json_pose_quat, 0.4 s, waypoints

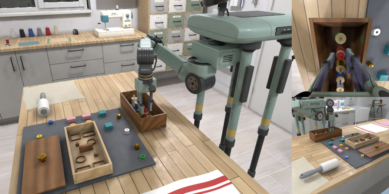R 516 -1 68, 0 0 -100, 100 0 0, 31. Base. Camera 871 841 585, -35 -82 -45, -92 39 0
{"arm": {"position": [0.516, -0.001, 0.068], "rotation": [0.001, -0.707, -0.707, 0.000], "gripper": 0.031}, "base": [0.000, 0.000, 0.000]}

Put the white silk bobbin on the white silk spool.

{"arm": {"position": [0.530, 0.008, 0.100], "rotation": [0.001, -0.707, -0.707, -0.001]}}
